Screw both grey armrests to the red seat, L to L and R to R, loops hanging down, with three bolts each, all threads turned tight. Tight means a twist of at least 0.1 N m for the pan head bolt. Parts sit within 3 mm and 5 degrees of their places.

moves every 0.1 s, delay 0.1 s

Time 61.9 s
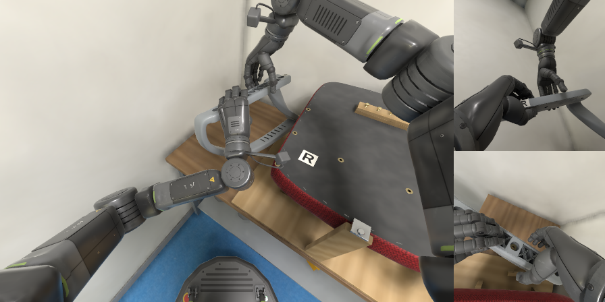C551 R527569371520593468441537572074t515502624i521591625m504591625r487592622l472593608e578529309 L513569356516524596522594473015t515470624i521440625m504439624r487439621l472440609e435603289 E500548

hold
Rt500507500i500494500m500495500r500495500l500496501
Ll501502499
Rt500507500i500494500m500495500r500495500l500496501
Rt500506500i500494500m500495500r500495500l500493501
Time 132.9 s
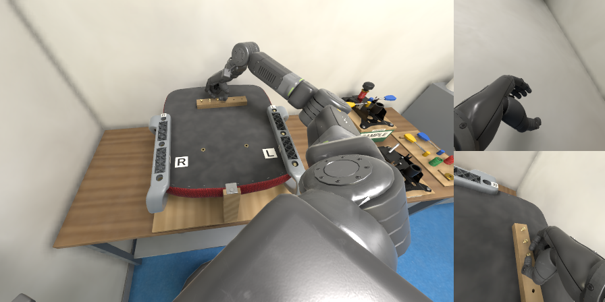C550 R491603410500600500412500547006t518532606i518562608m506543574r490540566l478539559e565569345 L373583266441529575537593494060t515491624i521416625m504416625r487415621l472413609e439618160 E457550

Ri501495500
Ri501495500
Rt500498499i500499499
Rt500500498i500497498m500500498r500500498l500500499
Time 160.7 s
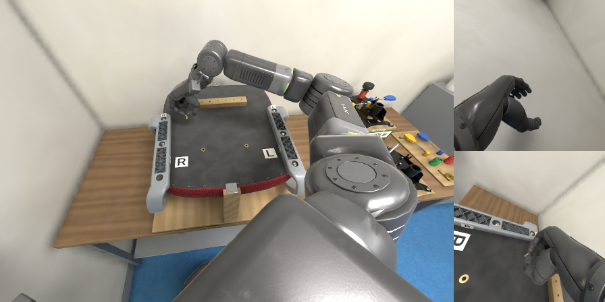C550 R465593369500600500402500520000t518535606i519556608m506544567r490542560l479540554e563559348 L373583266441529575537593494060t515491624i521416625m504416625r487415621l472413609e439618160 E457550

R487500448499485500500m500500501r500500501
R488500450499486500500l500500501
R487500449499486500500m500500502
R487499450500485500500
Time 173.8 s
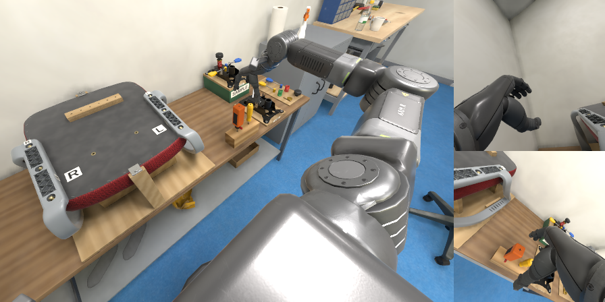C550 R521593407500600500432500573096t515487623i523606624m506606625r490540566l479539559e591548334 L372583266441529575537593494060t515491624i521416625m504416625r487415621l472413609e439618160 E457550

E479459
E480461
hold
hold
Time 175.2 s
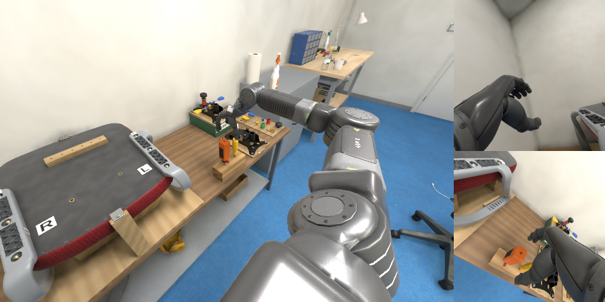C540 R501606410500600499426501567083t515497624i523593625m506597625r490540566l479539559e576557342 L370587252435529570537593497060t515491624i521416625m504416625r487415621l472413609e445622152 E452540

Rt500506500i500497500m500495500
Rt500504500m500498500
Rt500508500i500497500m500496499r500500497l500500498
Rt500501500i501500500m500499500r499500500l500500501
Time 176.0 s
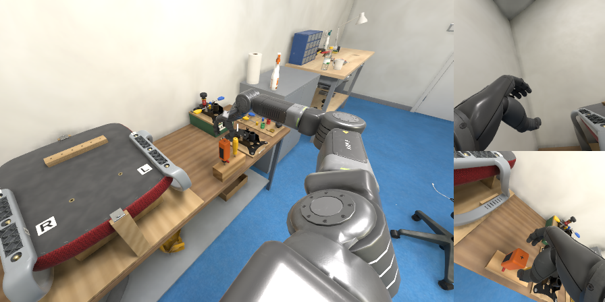C540 R499612413500600500426500567066t515507624i524587626m506588625r490540566l479539560e572560343 L370587252435529570537593497060t515491624i521416625m504416625r487415621l472413609e445622152 E452540

R499531500
R499530500
R499530500
R499524499
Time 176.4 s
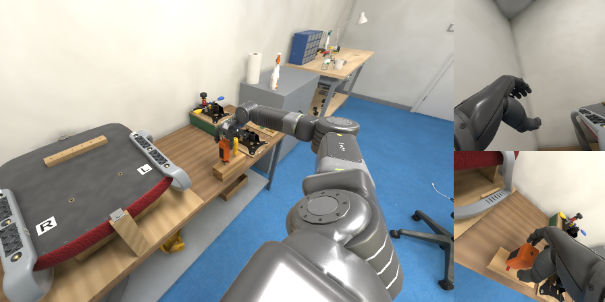C540 R498624413500600500426500567066t515506624i524587625m506588625r490540566l479539560e571563343 L370587252435529570537593497060t515491624i521416625m504416625r487415621l472413609e445622152 E452540

R499511499
hold
R499498500
hold
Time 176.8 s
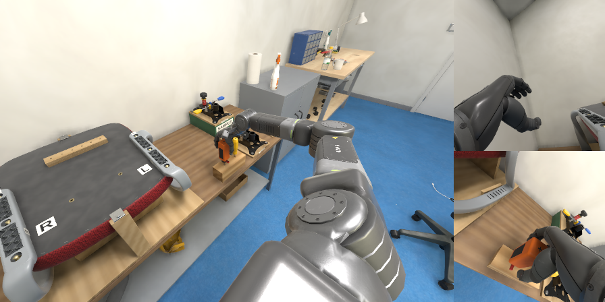C540 R498631413500600500426500567066t515506624i524587625m506588625r490540566l479539560e570566343 L370587252435529570537593497060t515491624i521416625m504416625r487415621l472413609e445622152 E452540

Rt500506500i500495500m500495500
hold
Rm500495500
Rt500504500i500495500m500495500
Rt500504500i500495500m500495500
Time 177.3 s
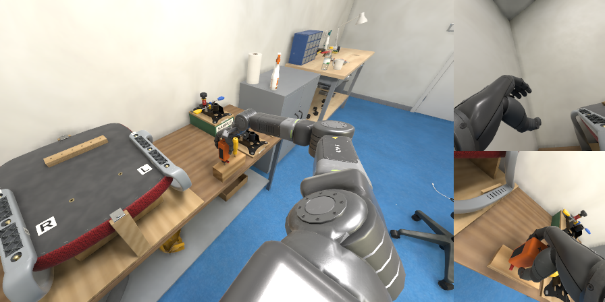C540 R498631413500600500426500567056t515512624i524583626m506583625r490540566l479539560e570566343 L370587252435529570537593497060t515491624i521416625m504416625r487415621l472413609e445622152 E452540

Rt500504500i500495500m500495500
Rt500504500i500495500m500495500
Rt500504500i500495500m500495500
Rt500504500i500495500m500495500
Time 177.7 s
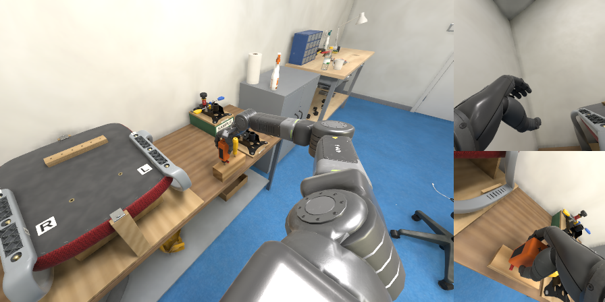C540 R498631413500600500426500567046t515516624i524577626m506577625r490540566l479539560e570566343 L370587252435529570537593497060t515491624i521416625m504416625r487415621l472413609e445622152 E452540

Rt500504500i500495500m500495500
Rt500504500i500499500m500498500
Rt500506499i500497499m500498499
Rt501518496i499491498m500492497r500500498l500500498
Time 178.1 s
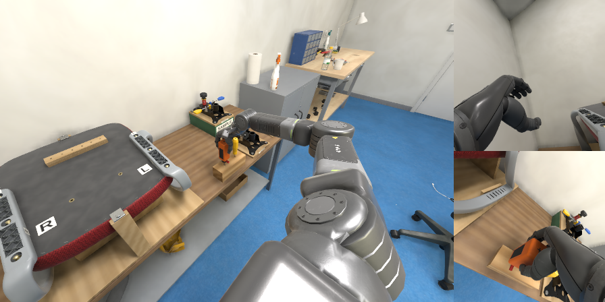C540 R498631413500600500426500567039t515519624i524573625m506573625r490540566l478539560e570566343 L370587252435529570537593497060t515491624i521416625m504416625r487415621l472413609e445622152 E452540

Rt502529491i498485496m500486495r500500497l501500497
Rt503531490i498484496m500485495
Rt503531490i498482495m499483494r500500497l501501497
Rr500500497
Rl500500498
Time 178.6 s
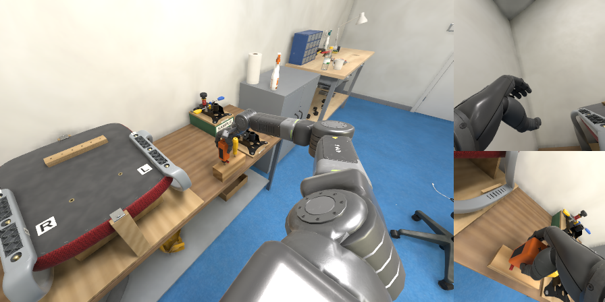C540 R498631413500600500426500567036t515521624i523572625m506572625r490540562l479540556e570566343 L370587252435529570537593497060t515491624i521416625m504416625r487415621l472413609e445622152 E452540

Ri499482496m500484495r500500497l500500498
hold
R499498499t502531490r500501497l500501498
R499492499
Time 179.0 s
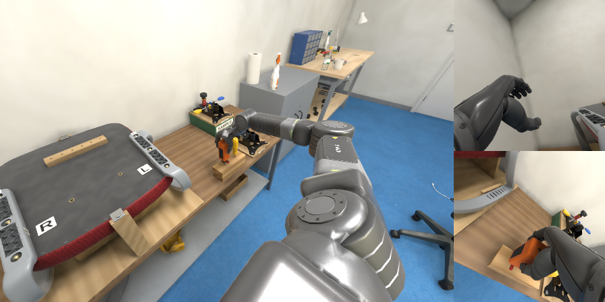C540 R498631413500600500426500567036t516521624i524572625m506572625r490540559l479540554e570566343 L370587252435529570537593497060t515491624i521416625m504416625r487415621l472413609e445622152 E452540

R499485499
R499475500r499501499l500501498
R500471499
R499467499
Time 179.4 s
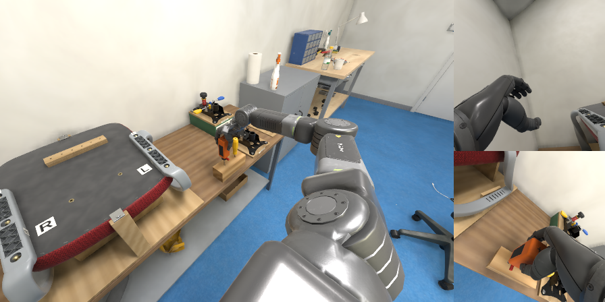C540 R498624413500600500426500567036t515521624i524572626m506572625r490541557l478541552e571564343 L370587252435529570537593497060t515491624i521416625m504416625r487415621l472413609e445622152 E452540

R499465500r500501499
R500459499
R500451499
R502445497
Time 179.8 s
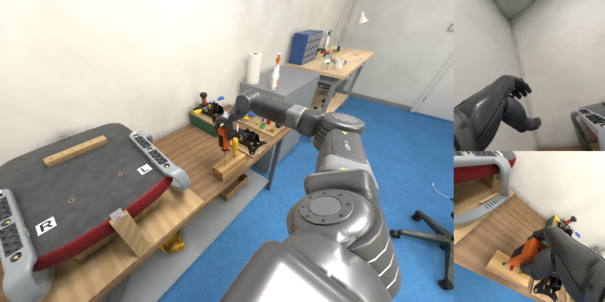C540 R499609413500600500426500567036t515521624i524572626m506572625r490542556l478542551e572560343 L370587252435529570537593497060t515491624i521416625m504416625r487415621l472413609e446622152 E452540

R503443495
R504442495
R504443495t504532490r500501499e498488502
R504443494
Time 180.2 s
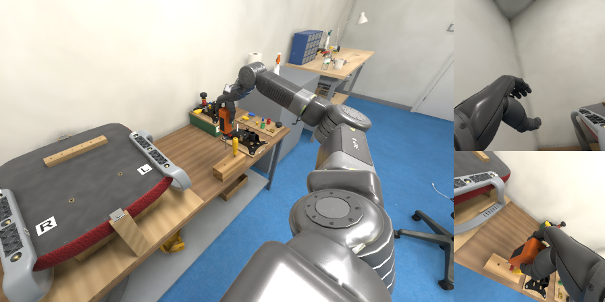C540 R500586411500600500426500567036t515521624i524572626m506572625r490542556l478542551e573556343 L370587252435529570537593497060t515491624i521416625m504416625r487415621l472413609e445622152 E452540

R505445491500498500500
R506456477500494500500
R508466463500490500500
R511477451500487499500
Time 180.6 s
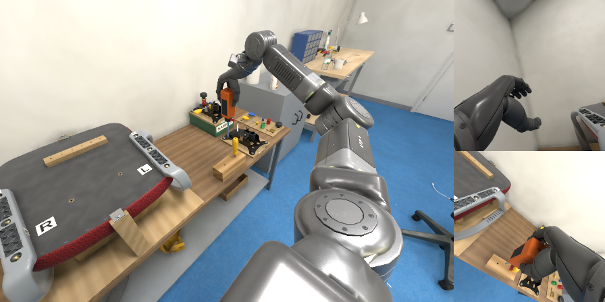C540 R503566404500600500422500563036t516521624i524572626m506572625r490543556l478542551e573552344 L370587252435529570537593497060t515491624i521416625m504416625r487415621l472413609e446622152 E452540

R512485446500485500500
R511489444500484500500
R510490446499484500500
R510490446499483500500
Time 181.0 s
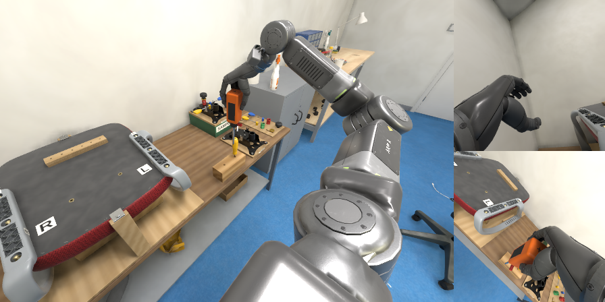C540 R508560383500600501411500545036t516521624i524572626m506572625r490543556l478542551e585547336 L370587252435528570537593497060t515491624i521416625m504416625r487415621l472413609e445622152 E452540

R510490445499483500500
R510489445499484500500e522495477
R510489445499484500500
R509490446499484500500
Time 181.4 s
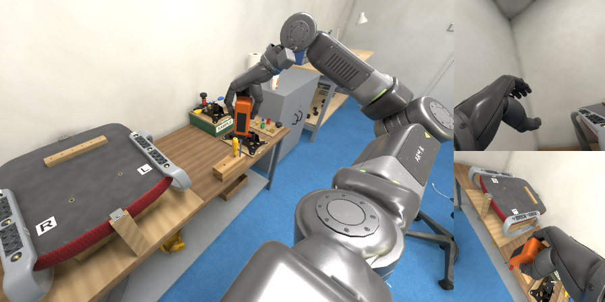C540 R513556360500600501403500523036t516521624i524572626m506572625r490543556l478542551e595544325 L370587252435528570537593497060t515491624i521416625m504416625r487415621l472413609e445622152 E452540

R509490447499484500500
R507492456499487500500
R505494468499491500500
R501496484499495500500
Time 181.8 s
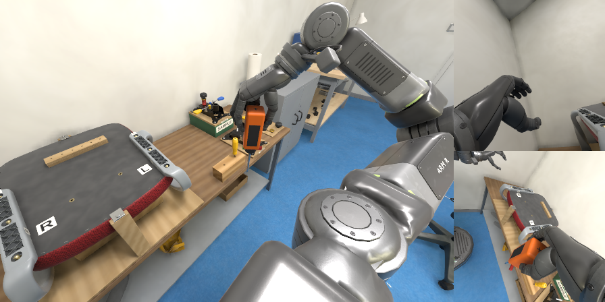C540 R517553340500600502400500503036t516521624i524572626m506572625r490543556l478542551e602543317 L370587252435528570537593497060t515491624i521416625m504416625r487415621l472413609e445622153 E452540

hold
R497498500
R498499500
R498499499499500500500 B500500501
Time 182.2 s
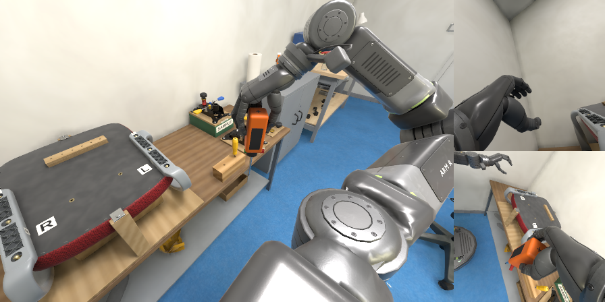C540 R518552337500600501400500500036t516521624i524572626m506572625r490543556l478542551e603543316 L370587252435529570537593497060t515491624i521416625m504416625r487415621l472413609e445622152 E452540

B503498508
R498498500 B509495522
B517491537
B522489550
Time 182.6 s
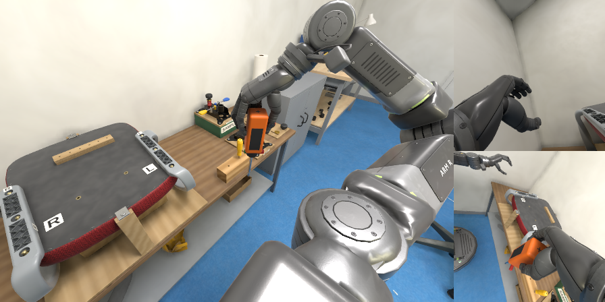C540 R517552338499600501400499500036t516521624i524572626m506572625r490543556l478542551e603543315 L369587252434528570537593498060t515491624i521416625m504416625r487415621l472413609e444622154 E452540

B527487561
B530485569
B531484572
B530485570
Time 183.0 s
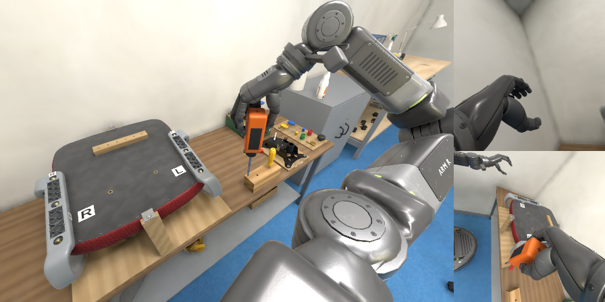C540 R517552338500600500400500500036t516521624i524572626m506572625r490543556l478542551e605543312 L369587252435529570537593497060t515491624i521416625m504416625r487415621l472413609e443622152 E452540

B529486567
B526488558
B521490548
B515493534
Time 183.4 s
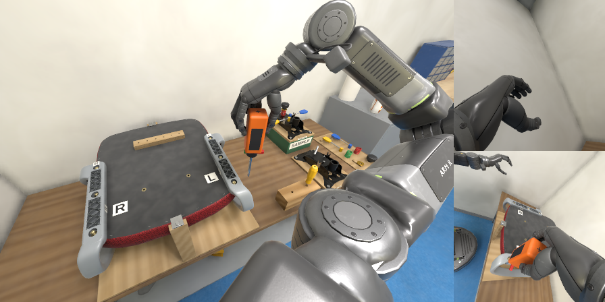C540 R517552337500600500400500500036t516521624i524572626m506572625r490543556l478542551e605543312 L370587251435529570537593497060t515491624i521416625m504416625r487415621l472413609e444622151 E452540

B508496519
hold
hold
hold
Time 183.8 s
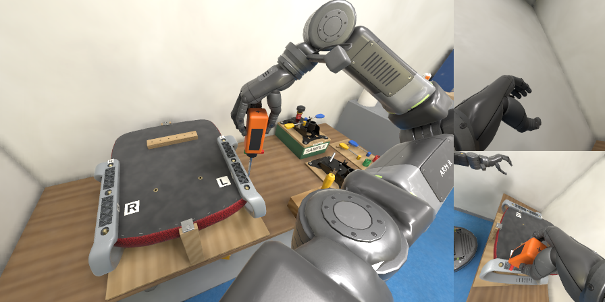C540 R518552337500600500400500500036t516521624i524572626m506572625r490543556l478542551e603543316 L370587251435529570537593497060t515491624i521416625m504416625r487415621l472413609e446622152 E452540

hold
hold
hold
hold
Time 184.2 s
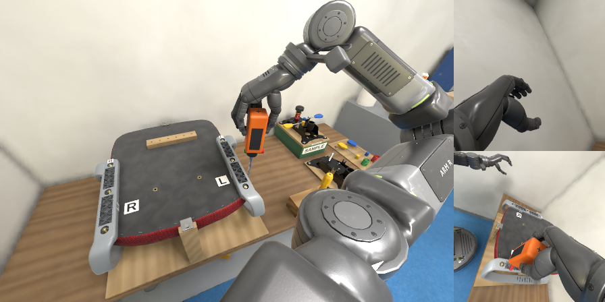C540 R518552337500600500400500500036t516521624i524572626m506572625r490543556l478542551e603543316 L370587252435528570537593497060t515491624i521416625m504416625r487415621l472413609e445622153 E452540

hold
hold
E507503
E528514
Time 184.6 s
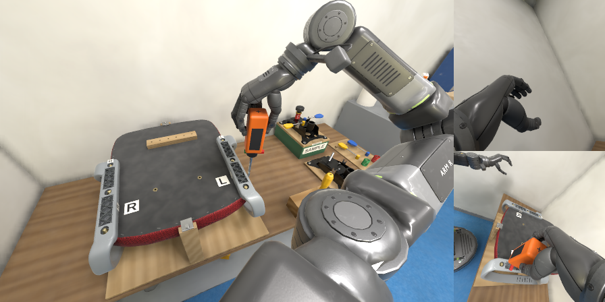C540 R518552337500600500400500500036t516521624i524572626m506572625r490543556l478542551e603543316 L370587252435528570537593497060t515491624i521416625m504416625r487415621l472413609e445622152 E452540

E554528
E571538
E566536
E543523
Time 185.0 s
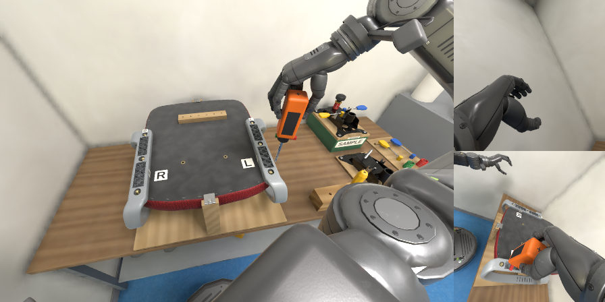C547 R541550333500600500402500522036t516521624i524572626m506572625r490543556l478542551e620541293 L378585282451529583536593489060t515491624i521416625m504416625r487415621l472413609e430619168 E465547

hold
hold
hold
hold
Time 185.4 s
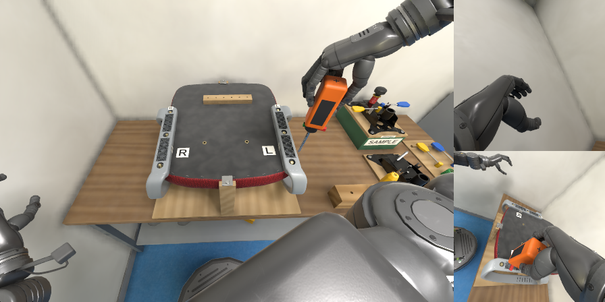C550 R552548329500600500405500532036t516521624i524572626m506572625r490543556l478542551e626539281 L385583296461528587534593485060t515491624i521416625m504416625r487415621l472413609e424618177 E471550

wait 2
R496509502
R494519504499499499500
R495521503
R497516501
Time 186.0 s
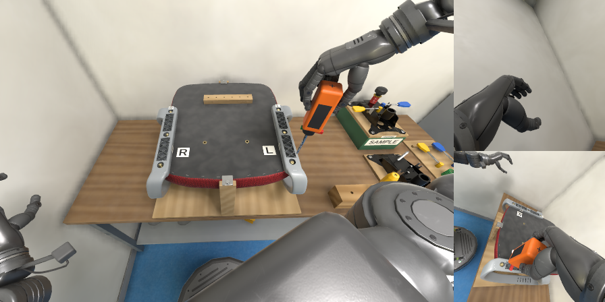C550 R551553330500600500405500532036t516521624i524572626m506572625r490543556l478542551e626539280 L385583296461528587534593485060t515491624i521416625m504416625r487415621l472413609e424618177 E471550

R499508500
hold
hold
hold
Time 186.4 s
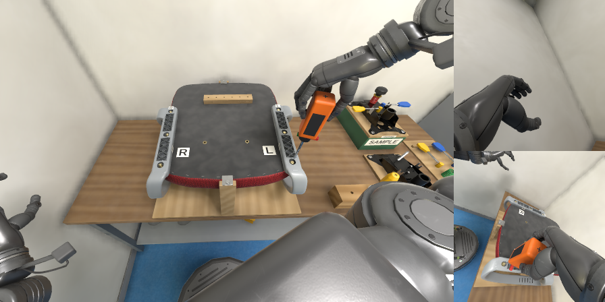C550 R551557330500600499405501531036t516521624i524572626m506572625r490543556l478542551e627539278 L385583296461528587534593485060t515491624i521416625m504416625r487415621l472413609e424618177 E471550

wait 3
R498501500
R498504500
R498506501
R499506501
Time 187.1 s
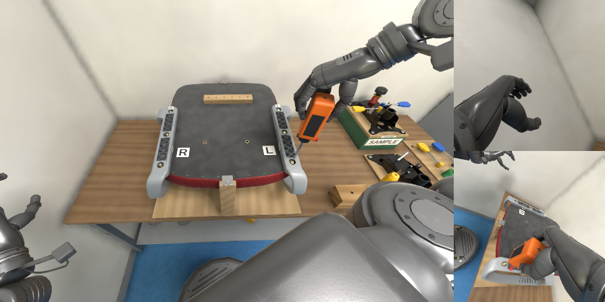C550 R551559330501600499405501531036t516521624i524572626m506572625r490543556l478542551e627539277 L385583296461528587534593485060t515491624i521416625m504416625r487415621l472413609e424618177 E471550

R499505500
R498504500
hold
hold
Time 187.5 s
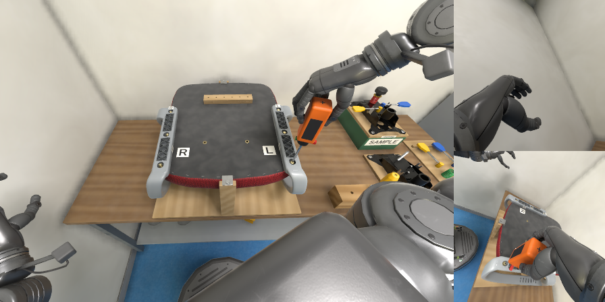C550 R551561330500600499405501531036t516521624i524572626m506572625r490543556l478542551e627539276 L385583296461528587534593485060t515491624i521416625m504416625r487415621l472413609e424618177 E471550

hold
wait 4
R499500500
R499502500
R498504501
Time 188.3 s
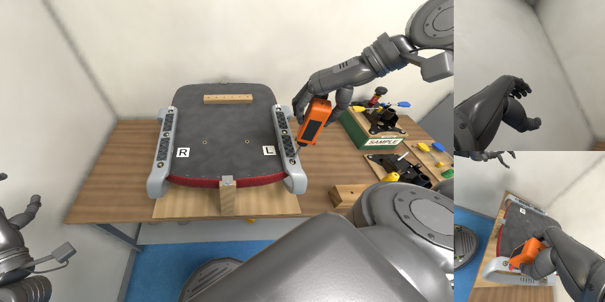C550 R551562330500600499405501531036t516521624i524572626m506572625r490543556l478542551e627539275 L385583296461528587534593485060t515491624i521416625m504416625r487415621l472413609e424618177 E471550

R498505501500500500500
hold
R499504501500501500500 L499500502
hold
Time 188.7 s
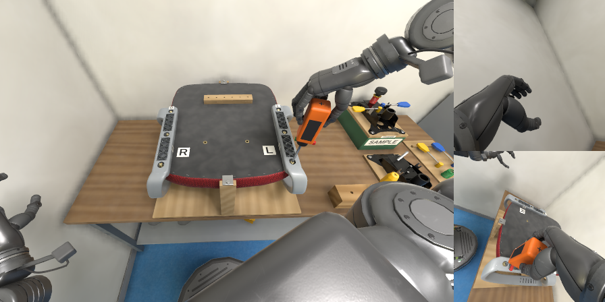C550 R551562330500600500405500532036t516521624i524572626m506572625r490543556l478542551e627539276 L385584296461528587535593485060t515491624i521416625m504416625r487415621l472413609e424618178 E471550

hold
hold
hold
R499504501
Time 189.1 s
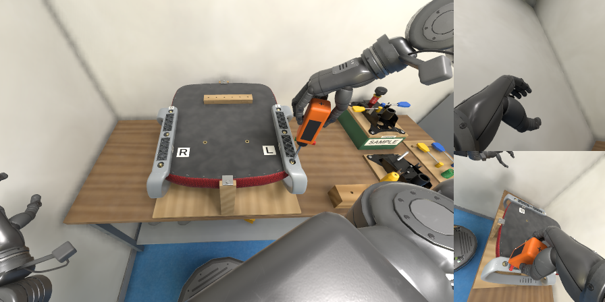C550 R551562330500600500405500533036t516521624i524572626m506572625r490543556l478542551e627538275 L385584296461528587535593485060t515491624i521416625m504416625r487415621l472413609e424618178 E471550

R499504501499501500500
hold
hold
R499504501
